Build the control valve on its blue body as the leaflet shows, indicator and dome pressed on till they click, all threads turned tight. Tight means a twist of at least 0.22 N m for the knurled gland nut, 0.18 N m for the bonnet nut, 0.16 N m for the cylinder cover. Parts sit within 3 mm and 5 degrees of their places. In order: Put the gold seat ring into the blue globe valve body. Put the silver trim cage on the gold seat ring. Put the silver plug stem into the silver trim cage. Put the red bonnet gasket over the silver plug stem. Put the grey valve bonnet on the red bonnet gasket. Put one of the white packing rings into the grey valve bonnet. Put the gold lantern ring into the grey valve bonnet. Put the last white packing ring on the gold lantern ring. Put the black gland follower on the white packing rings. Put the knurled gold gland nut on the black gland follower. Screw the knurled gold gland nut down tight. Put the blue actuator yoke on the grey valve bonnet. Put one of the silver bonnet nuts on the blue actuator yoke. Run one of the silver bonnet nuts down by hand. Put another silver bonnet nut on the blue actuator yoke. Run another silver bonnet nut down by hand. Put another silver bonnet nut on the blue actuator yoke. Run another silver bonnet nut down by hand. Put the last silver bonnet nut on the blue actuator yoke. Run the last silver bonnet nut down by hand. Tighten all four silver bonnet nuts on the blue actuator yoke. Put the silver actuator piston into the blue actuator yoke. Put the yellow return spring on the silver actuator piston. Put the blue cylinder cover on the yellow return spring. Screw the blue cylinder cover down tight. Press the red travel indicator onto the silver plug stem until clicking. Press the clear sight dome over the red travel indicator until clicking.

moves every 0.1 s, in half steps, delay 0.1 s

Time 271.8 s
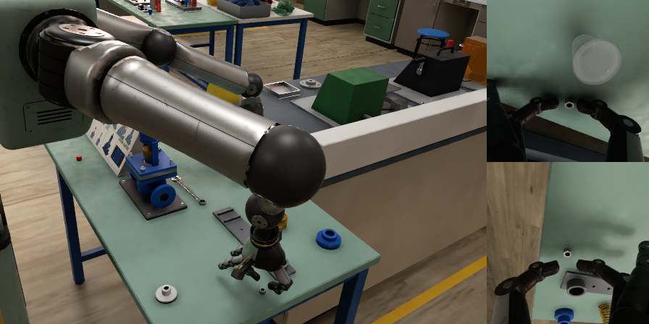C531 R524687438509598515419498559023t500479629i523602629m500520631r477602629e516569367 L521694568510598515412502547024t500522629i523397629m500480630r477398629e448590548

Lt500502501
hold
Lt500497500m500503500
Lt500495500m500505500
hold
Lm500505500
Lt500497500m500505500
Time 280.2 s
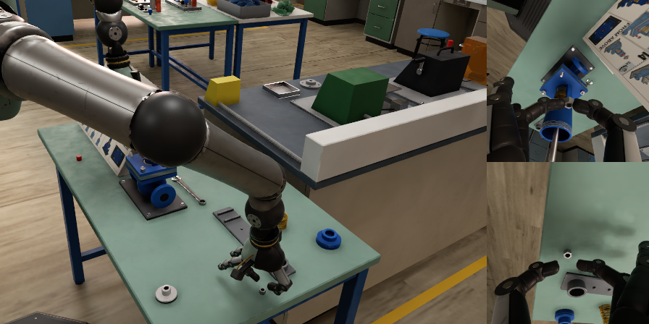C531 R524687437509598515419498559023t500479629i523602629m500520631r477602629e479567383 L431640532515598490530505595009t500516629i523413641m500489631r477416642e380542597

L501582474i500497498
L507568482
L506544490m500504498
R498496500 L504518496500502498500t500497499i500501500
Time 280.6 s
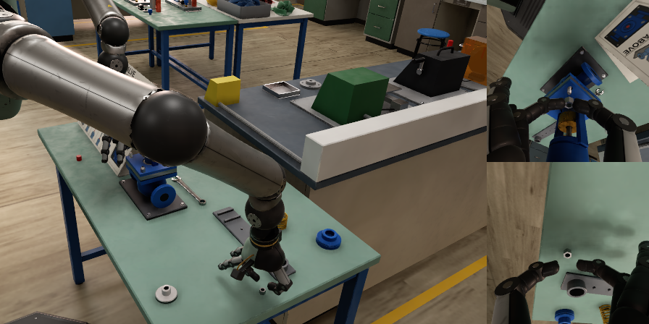C531 R524687438509598515419498559023t500479629i523602629m500520631r477602629e479567383 L432657527515598490530505595009t500516629i523410639m500489631r477411639e388556594

Li500502501r500501501
Lt500498499i500501500r500501500
Li500499500r500500499
Li500498499r500499499
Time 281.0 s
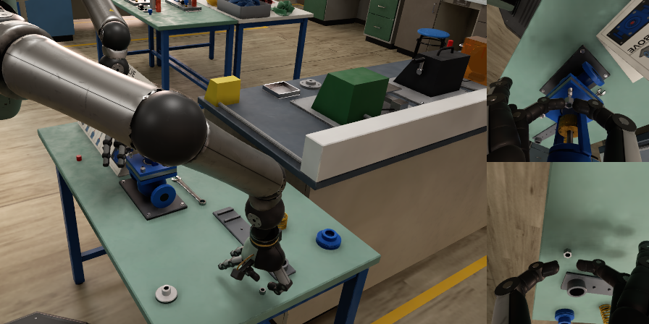C531 R524687438509598515419498559023t500479629i523602629m500520631r477602629e479567383 L432658527516598490530505595009t500516629i523412639m500489631r477412640e388558593

hold
hold
L498502500
L496504502502500498500
L496508502
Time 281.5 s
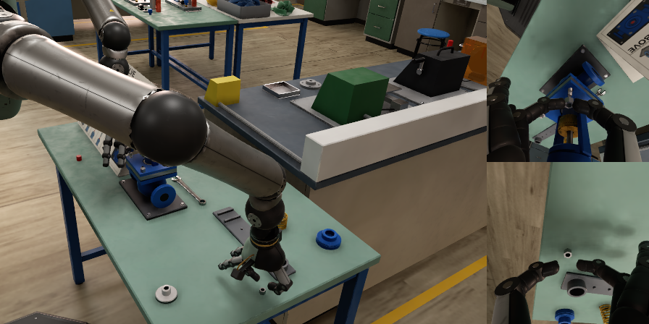C531 R525687437509598515419498559023t500479629i523602629m500520631r477602629e479567383 L432659527516598490530505595009t500516629i523410638m500489631r477410638e388558593

L496508500502500498500
L496508500
L498508500
L498508502
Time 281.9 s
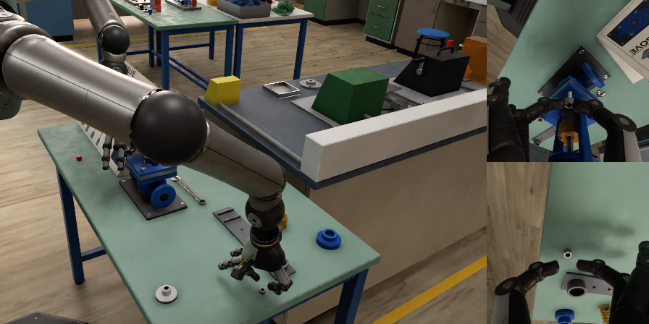C531 R525687438509598515419498559023t500479629i523602629m500520631r477602629e479567383 L432660527517598491530503595009t500516629i523410638m500489631r477410638e389559593

L498508502
L498508500
L496510500
hold
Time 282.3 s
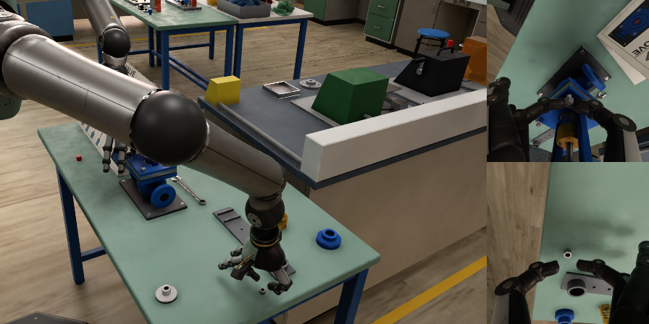C531 R524687438509598515419498559023t500479629i523602629m500520631r477602629e479567383 L432663527517598491530503595009t500516629i523410638m500489631r477410638e389561593

L498498500
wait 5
Lm500503499r500499500
Lt500499500m500501500
Lt500501500m500500499r500501500
Lm500499500r500501500
Lt500501500
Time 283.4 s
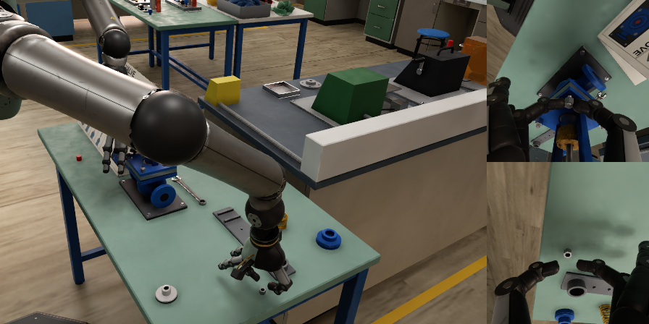C531 R525687438509598515419498559023t500479629i523602629m500520631r477602629e479567383 L432663527517598491530503595010t500517629i523410638m500488631r477410639e389561593

Lt500501500m500499500
Lt500502500m500498500
Lt500504500m500497500
Lt500503500
Lt500501500i500495497m500497500r500495497
Lt500499500i500492494r500492495
Li500491493r500491494
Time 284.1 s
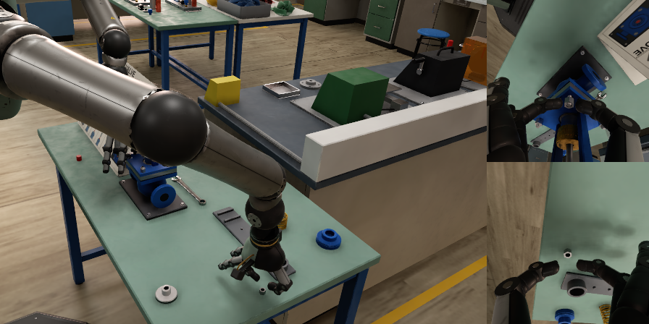C531 R525687437509598515419498559023t500479629i523602629m500520631r477602629e479567383 L432663527517598491530503595018t500520629i523407637m500484631r477408637e389561593

Li500493494r500493494
Lt500499500i500495496r500496496
Li500497497r500497497
Li500498498
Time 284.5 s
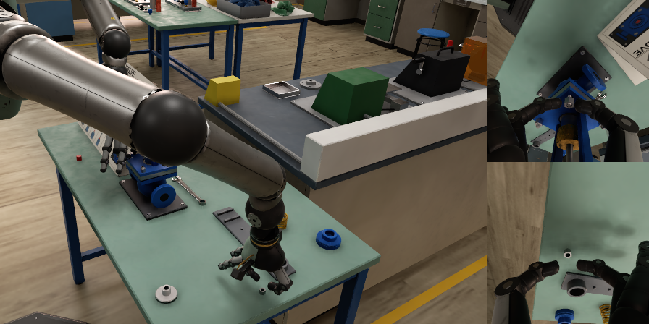C531 R525687437509598515419498559023t500479629i523602629m500520631r477602629e479567383 L432663527517598491530503595017t500519629i523399630m500484631r477402633e389561593

L506500500499498488500r500496496
L516502497495498470500
L516500505497498472500r500496496
L507498514r500496496
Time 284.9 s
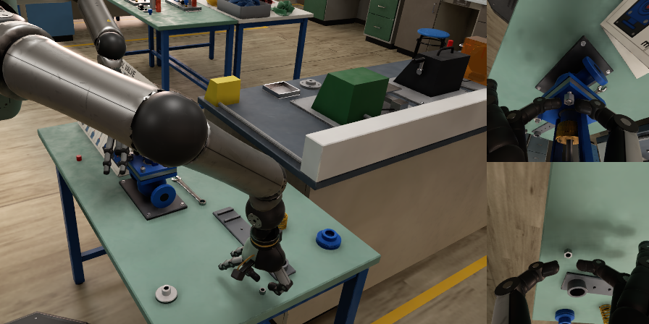C531 R525687437508598515419498559023t500479629i523602629m500520631r477602629e479567383 L435663526529595490530501596017t500518629i523398629m500484631r477402633e386563595

L489498521498500496500r500496496
L465500524
L454500504
L463500474m500507497r500494494
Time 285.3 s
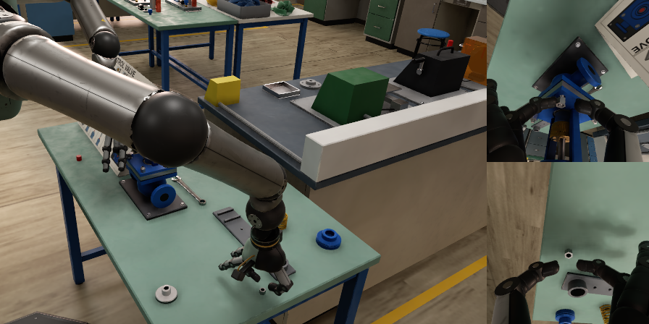C531 R525687437508598515419498559023t500479629i523602629m500520631r477602629e479567383 L432663530532594490529500596022t500518629i523398629m500478633r477402633e379565599

L500500456
L536500460m500501500e558498463
L547496486r500496496
L529498521t500494498
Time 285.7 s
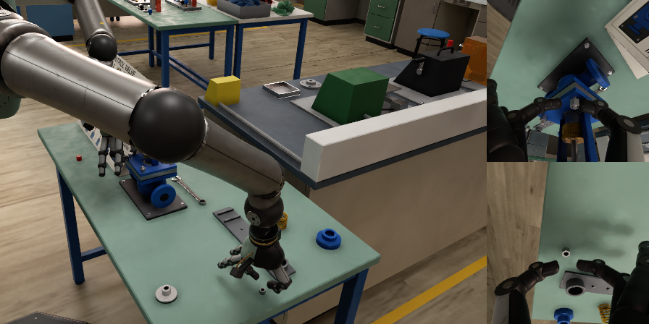C531 R524687438509599515419498559023t500479629i523602629m500520631r477602629e479567383 L434663524533594490529500596021t500523631i523398629m500484630r477401632e384565596

L494498544
L460498538
L454498508t500499500
L467500474m500506497r500496496
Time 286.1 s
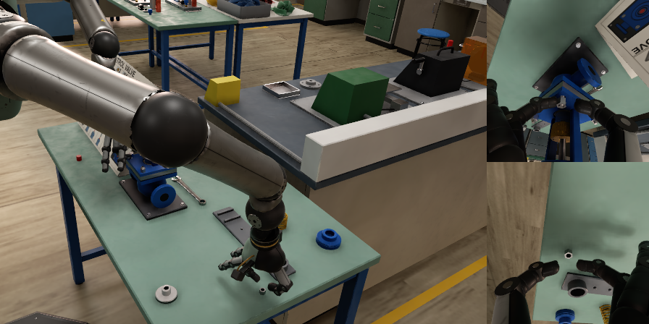C531 R524687437509598515419498559023t500479629i523602629m500520631r477602629e479567383 L431663530533594490529500596021t500518629i523398629m500479633r477402633e379565599

L504500454
L538500458m500501499e558500465
L545496486
L527498521r500496496
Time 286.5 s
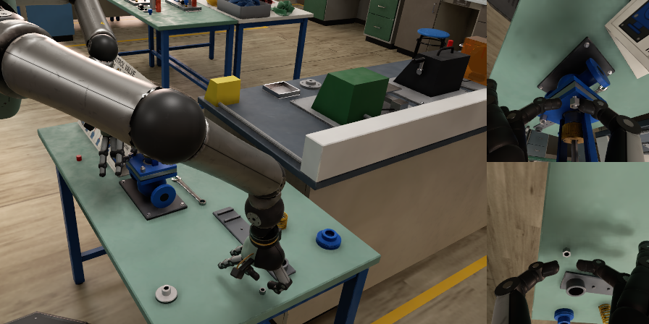C531 R524687438509599515419498559023t500479629i523602629m500520631r477602629e479567383 L434663524533594490529500596021t500523630i523398629m500484630r477402633e384565596

L492498544
L460498540
L456498508
L469500472r500494494
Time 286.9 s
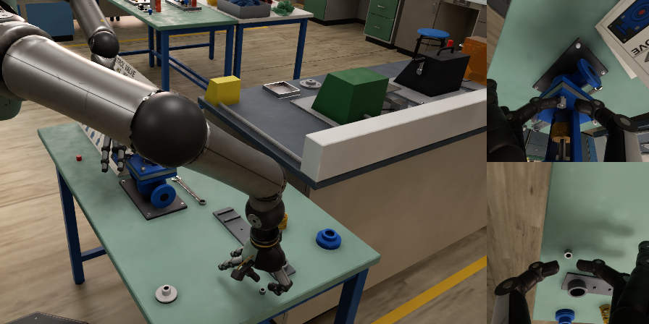C531 R524687437509598515419498559023t500479629i523602629m500520631r477602629e479567383 L431663530533594490529500596021t500518629i523398629m500479632r477402633e378565599

L504500454m500503499e549502470
L538500460m500501500
L545498486r500496496
L523500523t500494498
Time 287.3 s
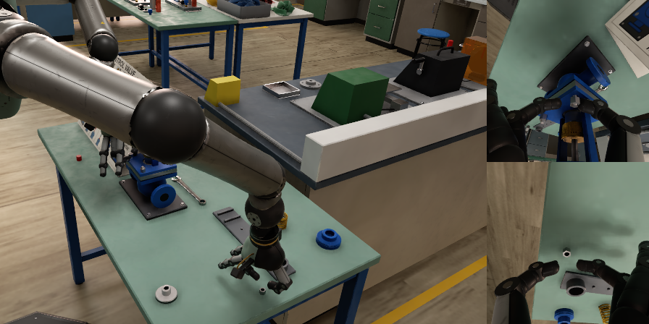C531 R525687438509599515419498559023t500479629i523602629m500520631r477602629e479567383 L434663524533594490529500596021t500522630i523398629m500484630r477401632e385565596

L492498546t500496498
L460498540t500498499
L456498508t500499500
L469500472502500500500t500501500r500496496
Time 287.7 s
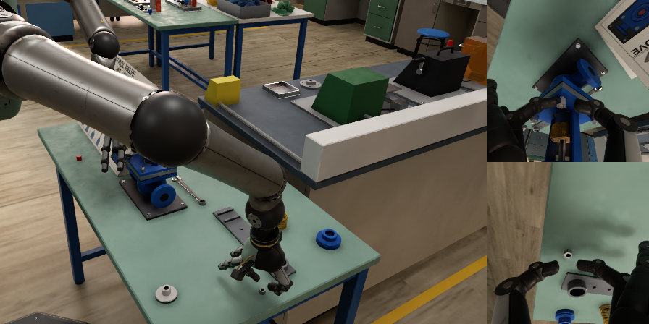C531 R524687437509598515419498559023t500479629i523602629m500520631r477602629e479567383 L431663530533594490529500596020t500517628i523398629m500479632r477402633e378565599

L504500454m500503499e553500471
L538500460
L545498486
L523498523t500494499r500496496
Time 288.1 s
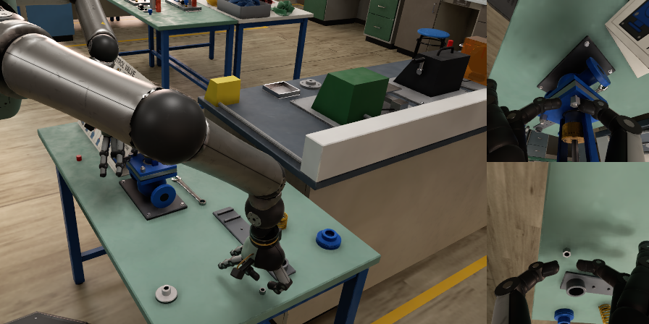C531 R525687438509599515419498559023t500479629i523602629m500520631r477602629e479567383 L434663524533594490529500596021t500523630i523398629m500484631r477402633e385565595

L492498546t500495499
L460498540t500498500
L456500508
L469500472r500496496
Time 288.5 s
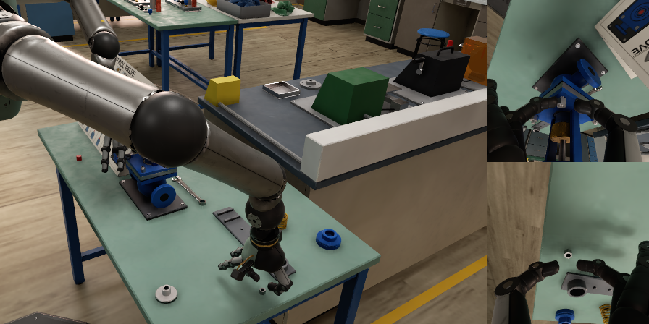C531 R525687437509598515419498559023t500479629i523602629m500520631r477602629e479567383 L433663530533594490530500596021t500518629i523398629m500478633r477402633e379565599

L504500454t500501500r500494494e549502470
L536500460e556498463
L543498486t500498499
L525500523t500494499r500496496
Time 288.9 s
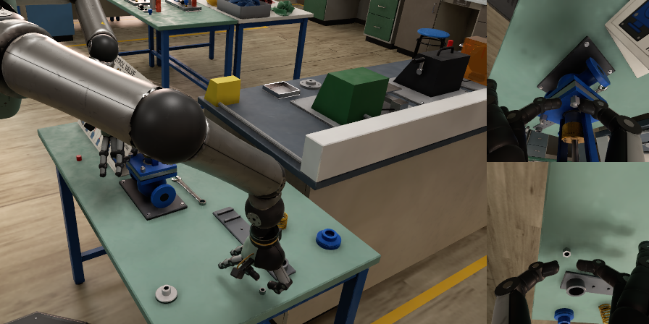C531 R524687438509599515419498559023t500479629i523602629m500520631r477602629e479567383 L434663524533594490529500596021t500523630i523398629m500484631r477401632e385565595

L494498546t500495499
L462498538
L456498508t500499500
L467502474t500501500
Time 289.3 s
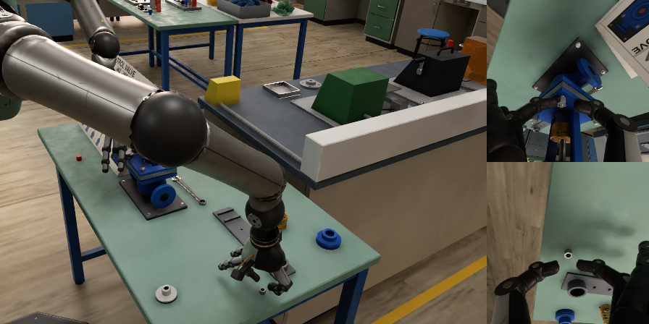C531 R524687437509598515419498559023t500479629i523602629m500520631r477602629e479567383 L432663530532594490529500596020t500517629i523398629m500479632r477402633e379565599

L502500454r500496496
L536500458e558498463
L545496486
L527500521t500494499
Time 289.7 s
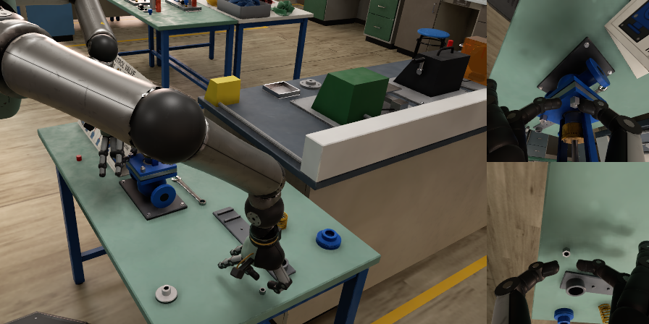C531 R524687438509599515419498559023t500479629i523602629m500520631r477602629e479567383 L434663524533594490529500596021t500523630i523398629m500484631r477402633e385565595

L494498544t500495499r500496496
L462498540
L456500508t500499500
L467502474t500501500
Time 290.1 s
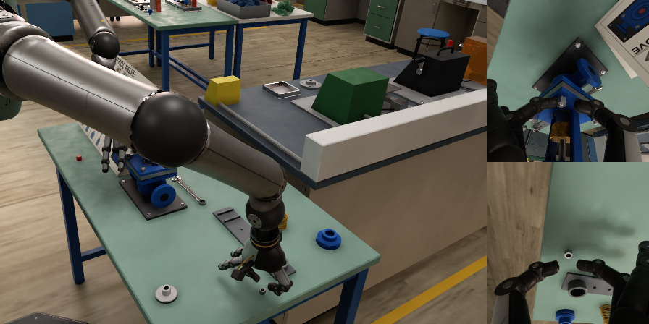C531 R525687437508598515419498559023t500479629i523602629m500520631r477602629e479567383 L433663530533594490530500596021t500518629i523398629m500478633r477402633e379565599

L502500454t500501500r500496496
L536500460e554502467
L545496486e527494481
L527500521t500494499e488494509
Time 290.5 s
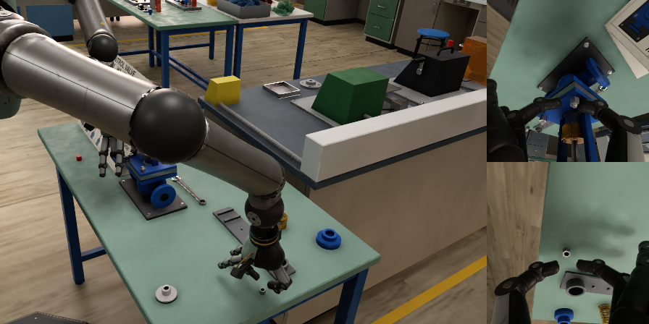C531 R524687438509598515419498559023t500479629i523602629m500520631r477602629e479567383 L432664525533594491529499596022t500523630i523398629m500484631r477402633e385566595

L508500534t500495499e473494521
L499498520r500496496
Lt500499500
Lt500501500
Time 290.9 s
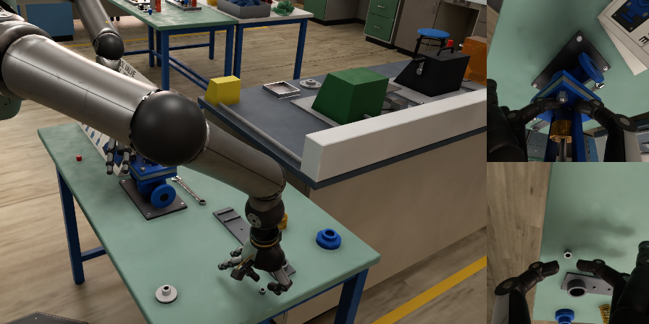C531 R524687437509598515419498559023t500479629i523602629m500520631r477602629e479567383 L436664528532594490530500596016t500517629i523398629m500484631r477402634e383564597

hold
hold
Lr500496496
hold
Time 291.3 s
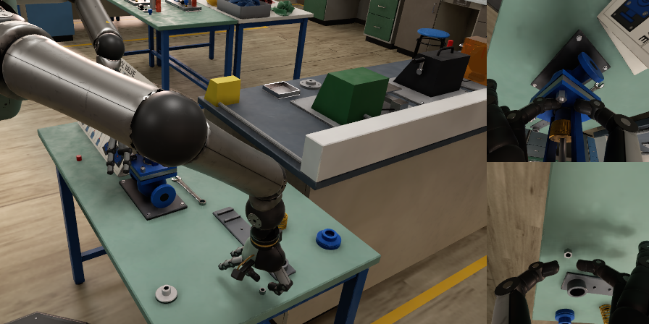C531 R525687437509598515419498559023t500479629i523602629m500520631r477602629e479567383 L436664528532594490529500596016t500518629i523398629m500484631r477403634e383564597

L498498502
hold
hold
L475500513r500496497
L455500518
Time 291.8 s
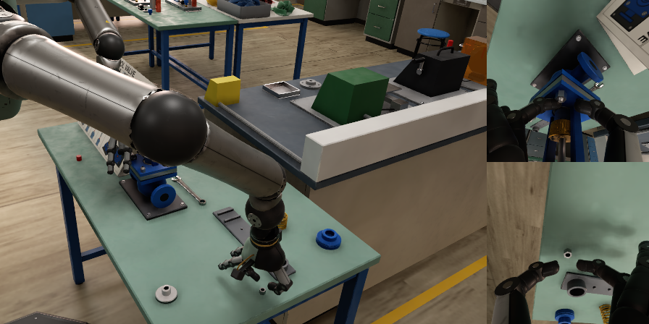C531 R525687437509598515419498559023t500479629i523602629m500520631r477602629e479567383 L436664529533594490529500596017t500518629i523398629m500483631r477403634e383564597

L450502496
L469502469m500506497r500496496
L510500456m500503499
L540500466m500501500r500496497
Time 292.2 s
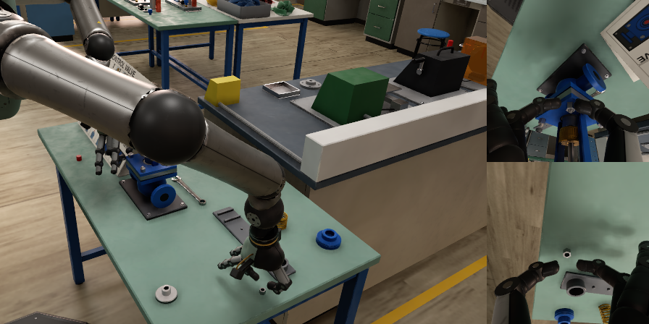C531 R524687438509598515419498559023t500479629i523602629m500520631r477602629e479567383 L429664526532594491529499596018t500519629i523398629m500483630r477400632e381565598

L542498496t500497500
L517500531t500495499e475494517
L482498545t500496500e455490530
L456498532t500499500e455496528
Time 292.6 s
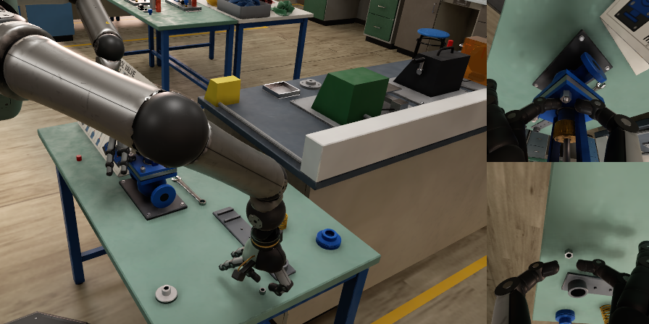C531 R525687437508598515419498559023t500479629i523602629m500520631r477602629e479567383 L436664528532594490529500596017t500518629i523398629m500484631r477397629e383565596

L456500498m500502499e488504507
L476502467m500506498e527508483
L514502453m500502499e551508470
L542500466e550500468
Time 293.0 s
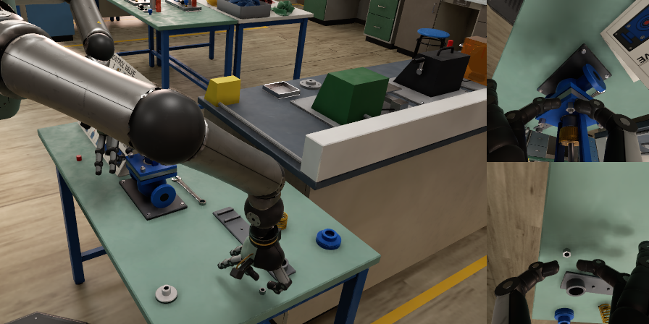C531 R524687438509598515419498559023t500479629i523602629m500520631r477602629e479567383 L429664526532594491529499596018t500519629i523398629m500483631r477397629e381565598

L542498494
L517500531t500495499
L484498545t500497500
L456498532t500499500
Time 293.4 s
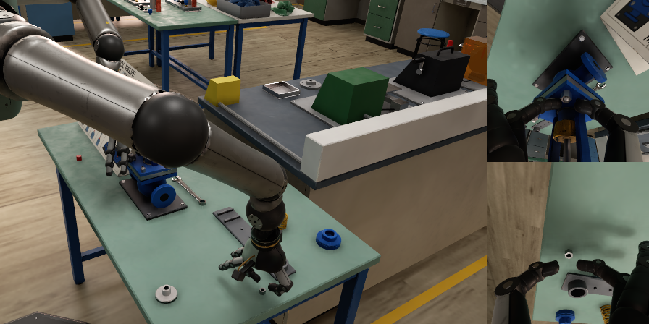C531 R525688437508598515419498559023t500479629i523602629m500520631r477602629e479567383 L436664527532594490529500596017t500518629i523398629m500484630r477397629e384565596

L456500498
L476502467t500501500m500506498
L514500455m500502499
L542500468
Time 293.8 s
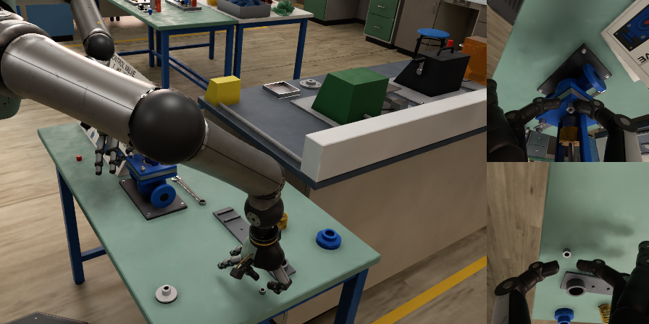C531 R524687438509598515419498559023t500479629i523602629m500520631r477602629e479567383 L429664526532594491529499596018t500519629i523398629m500483631r477397629e381566598

L542498496t500497500e514496491
L515500531t500495499e477492515
L482500545t500497500e455492530
L456498532
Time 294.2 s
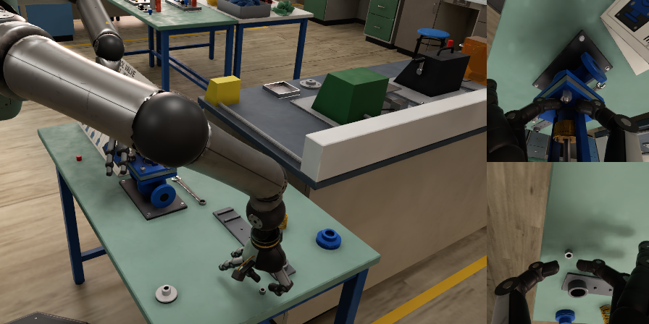C531 R525688437508598515419498559023t500479629i523602629m500520631r477602629e479567383 L436664528532594490529500596017t500518628i523398629m500484630r477397629e384565596

L456500498t500500501m500502500
L476502467
L514500455t500501500
L542500466
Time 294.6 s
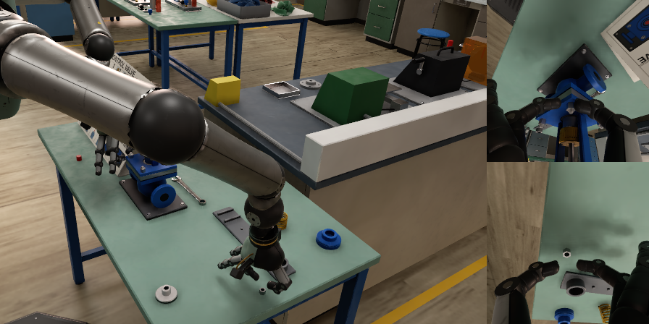C531 R524687438509598515419498559023t500479629i523602629m500520631r477602629e479567383 L429664526532594491529499596018t500519629i523398629m500483631r477397629e381565598

L547498484
L520502509t500495499
L491500524t500496500
L473500521
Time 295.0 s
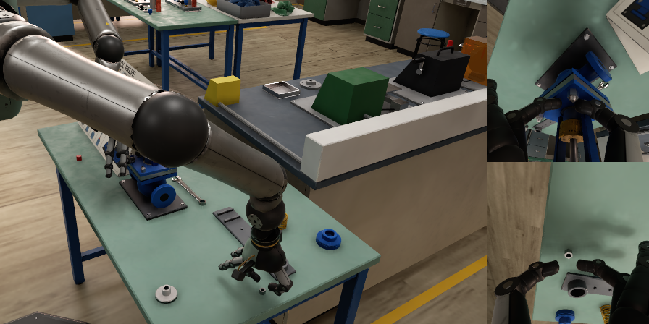C531 R525687437508598515419498559023t500479629i523602629m500520631r477602629e479567383 L436664525532594490529500596017t500518629i523398629m500484630r477397629e385566595

L477500511t500500501m500499500
Lt500501500
hold
hold
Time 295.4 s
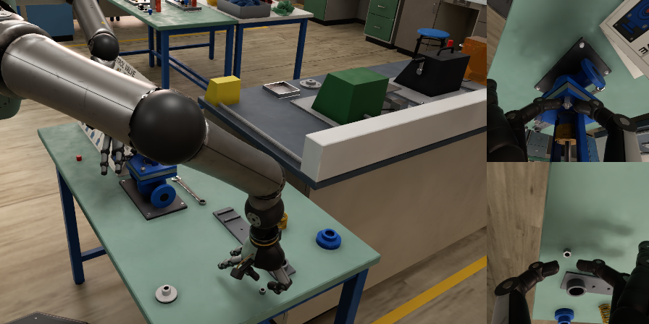C531 R524687438509598515419498559023t500479629i523602629m500520631r477602629e479567383 L433664527533594490529500596015t500517628i523398629m500484630r477397629e382566597

Lt500502501m500499501
hold
R496500502
R496518500
